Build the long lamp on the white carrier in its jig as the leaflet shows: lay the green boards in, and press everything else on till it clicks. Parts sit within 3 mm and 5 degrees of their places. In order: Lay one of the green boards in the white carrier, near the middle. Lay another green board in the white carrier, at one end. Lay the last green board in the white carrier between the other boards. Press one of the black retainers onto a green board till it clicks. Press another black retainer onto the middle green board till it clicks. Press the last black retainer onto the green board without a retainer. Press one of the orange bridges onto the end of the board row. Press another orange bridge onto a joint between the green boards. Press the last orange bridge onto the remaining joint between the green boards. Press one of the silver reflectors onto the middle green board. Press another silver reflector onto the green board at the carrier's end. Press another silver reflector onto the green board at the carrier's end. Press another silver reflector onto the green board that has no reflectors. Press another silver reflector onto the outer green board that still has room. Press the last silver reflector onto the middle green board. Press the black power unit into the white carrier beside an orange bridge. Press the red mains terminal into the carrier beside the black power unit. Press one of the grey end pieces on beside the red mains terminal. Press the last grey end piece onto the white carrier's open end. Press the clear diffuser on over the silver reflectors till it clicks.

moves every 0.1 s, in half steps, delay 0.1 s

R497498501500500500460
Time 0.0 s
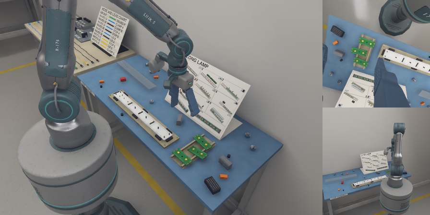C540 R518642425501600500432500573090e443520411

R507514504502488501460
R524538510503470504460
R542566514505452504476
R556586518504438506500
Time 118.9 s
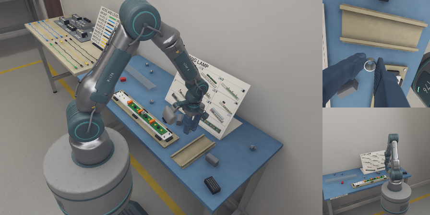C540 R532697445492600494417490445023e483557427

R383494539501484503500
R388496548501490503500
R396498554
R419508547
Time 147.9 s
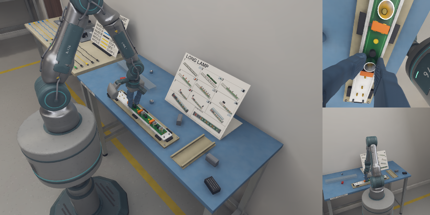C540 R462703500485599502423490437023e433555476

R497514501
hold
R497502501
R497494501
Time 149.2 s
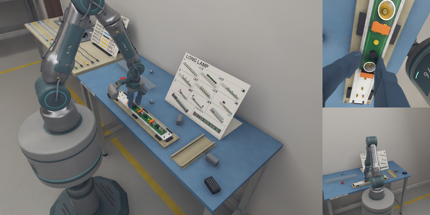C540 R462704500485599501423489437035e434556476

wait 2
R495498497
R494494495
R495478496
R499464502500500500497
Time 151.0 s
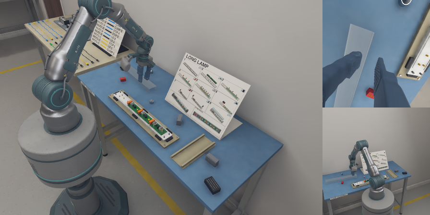C540 R474696555488599496423488437032e434570503

R524508614500500496500
R524510614
R524516614499500497500
R525520608500500496500
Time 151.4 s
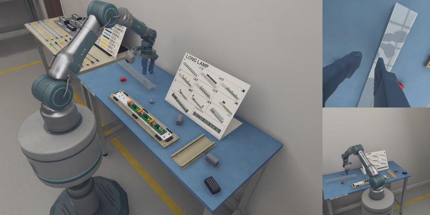C540 R479698581490599494423488437032e437586518

R519528585
R513530555501498498500
R507520526
R504506506503500499500
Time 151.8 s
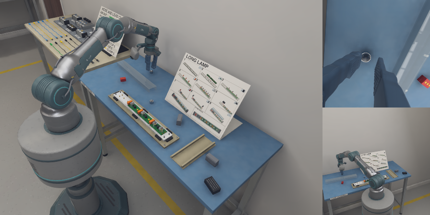C540 R483704600491599492423488437032e439608529

hold
hold
hold
hold
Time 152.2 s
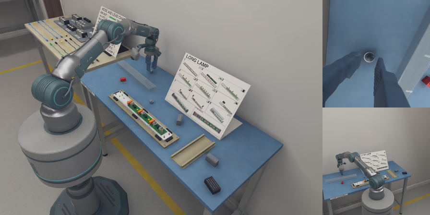C540 R483705601492599493423489437032e439609530

R500496496
hold
R500496496
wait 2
R500514496
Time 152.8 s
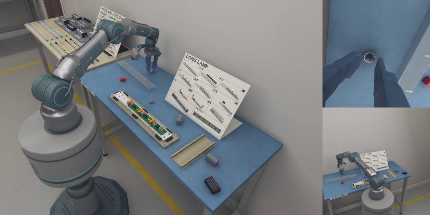C540 R483705601492599493423489437032e440609530

R501530494
R502528496
R503512499
R503500499
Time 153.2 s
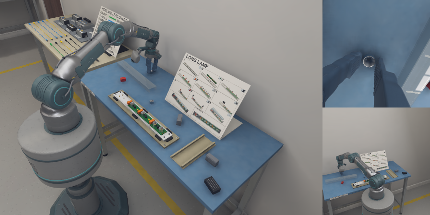C540 R484710601492599493423489437032e440612530

hold
hold
R499498497500500500468
hold
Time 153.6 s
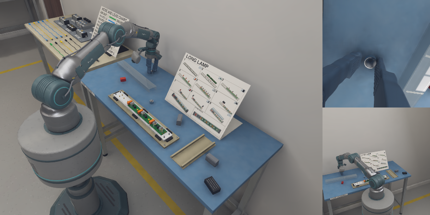C540 R484711601492599493423489437032e440613531

hold
hold
hold
hold
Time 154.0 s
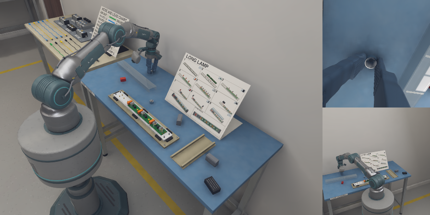C540 R484711601492599493423489437023e440613531

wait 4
R497496496
hold
hold
hold
R500482496
R500466491
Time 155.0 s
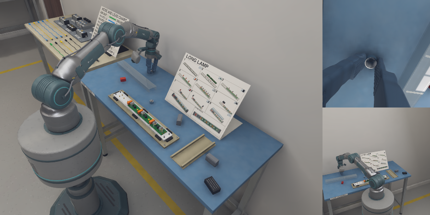C540 R484711601492599493423489437023e440613531

R497462470
R495466446
R493468419
R492470398
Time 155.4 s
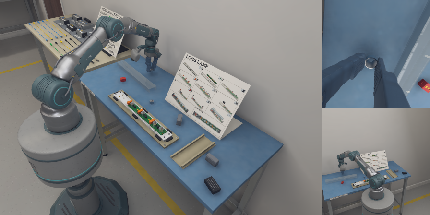C540 R484704595492599494423490437023e439602527

R490472388
R488474387
R488476387
R488480387
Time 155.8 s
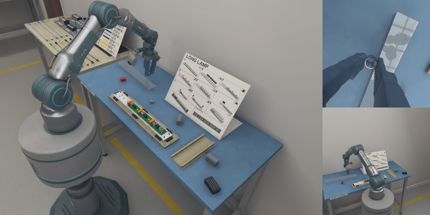C540 R481699573492600494423490437023e437582514

R484486387
R481492388
R479496387
R479496387
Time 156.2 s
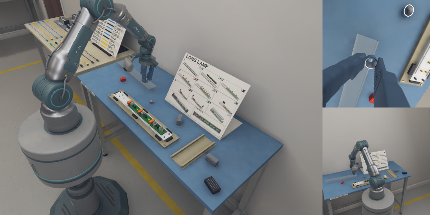C540 R478696548492600494423490437023e435568500

R481496388
R481496388
R481498388
R481498388
